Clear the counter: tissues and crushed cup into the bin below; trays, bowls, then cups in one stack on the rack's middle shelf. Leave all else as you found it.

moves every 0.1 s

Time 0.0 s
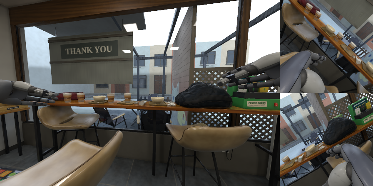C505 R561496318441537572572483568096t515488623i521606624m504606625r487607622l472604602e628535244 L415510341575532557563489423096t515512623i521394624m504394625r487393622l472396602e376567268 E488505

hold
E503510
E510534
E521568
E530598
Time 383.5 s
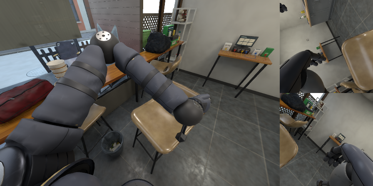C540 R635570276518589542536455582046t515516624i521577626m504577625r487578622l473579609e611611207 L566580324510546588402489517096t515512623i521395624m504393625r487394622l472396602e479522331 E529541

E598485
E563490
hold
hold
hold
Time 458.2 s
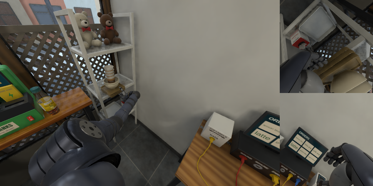C538 R642572235529589535557455569046t515516624i521577626m504577625r487578622l473579609e599613176 L450637434430479568516402485078t515499625i521407625m504407625r487406622l473407608e463616328 E545538

hold
L496500504500500499500
L493500507
L490500510499500499500
L490500511
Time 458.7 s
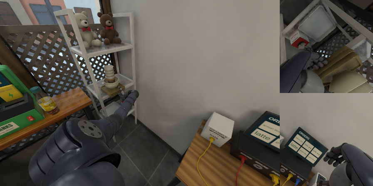C538 R642572235529589535557455568046t515516624i521577626m504577625r487578622l473579609e599613176 L447638437429480568514402486078t515499625i521407625m504407625r487406622l473407608e463615330 E545538

L488499511
L487500512
L486499513
L486499513
L486499512
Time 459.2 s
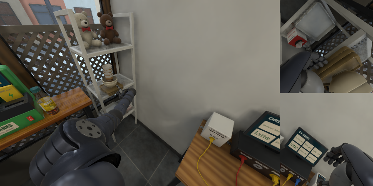C538 R642572235529589535557455568046t515516624i521577626m504577625r487578622l473579609e599613176 L441638443429481568514402487077t515499625i521407625m504407625r487406622l473407608e463610334 E545538

L487499512
L489499511
L490499509i500499500
L490500508
L492500506
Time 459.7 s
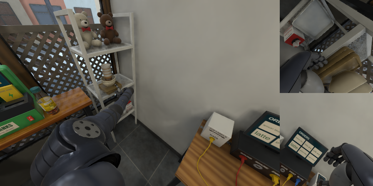C538 R642572235529589535557455568046t515516624i521577626m504577625r487578622l473579609e599613176 L437638447429481568514402487077t515499625i521407625m504408625r487406622l473407608e463604339 E545538

L495499504
Lm500498500
hold
hold
L507500493m500498500
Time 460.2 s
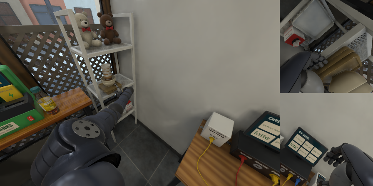C538 R642572235529589535557455568046t515516624i521577626m504577625r487578622l473579609e599613176 L436637448429481568514402487078t515499625i521406625m504407625r487406622l473407608e463603340 E545538

L517500482502500501500
L523499473i500501500e498532473
L522492468m500501500e497530472
L520488464e495528471
L519486461
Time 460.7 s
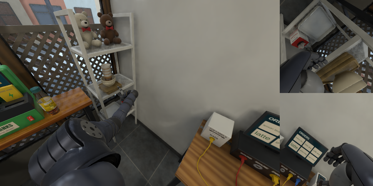C538 R642572235529589535557455569046t515516624i521577626m504577625r487578622l473579609e599613176 L448634432430480568514402486078t515499625i521407625m504407625r487406622l473407608e461618326 E545538

L518485460
L518484460
L518483460
L517484462
L510490475
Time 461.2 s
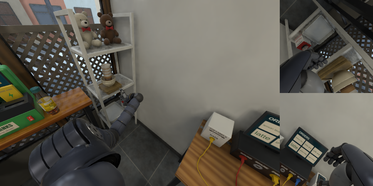C538 R642572235529589535557455569046t515516624i521577626m504577625r487578622l473579609e599613176 L457626411430480568514402486078t515499625i521407625m504407625r487406622l473407608e459627313 E545538

hold
hold
L501501502
hold
hold
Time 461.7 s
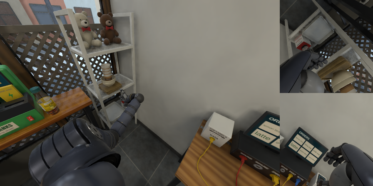C538 R642572235529589535557455569046t515516624i521577626m504577625r487578622l473579609e599613176 L457626410429480568514402486078t515499625i521407625m504407625r487406622l473407608e459628311 E545538

hold
hold
hold
hold
hold
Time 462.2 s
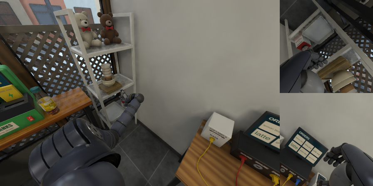C538 R642572235529589535557455569046t515516624i521577626m504577625r487578622l473579609e599613176 L457626410429480568514402486078t515499625i521407625m504407625r487406622l473407608e459628311 E545538

hold
hold
hold
hold
hold
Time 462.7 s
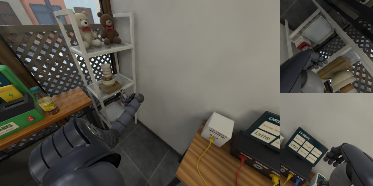C538 R642572235529589535557455569046t515516624i521577626m504577625r487578622l473579609e599613176 L457626410429480568514402485078t515499625i521407625m504407625r487406622l473407608e459628311 E545538

done
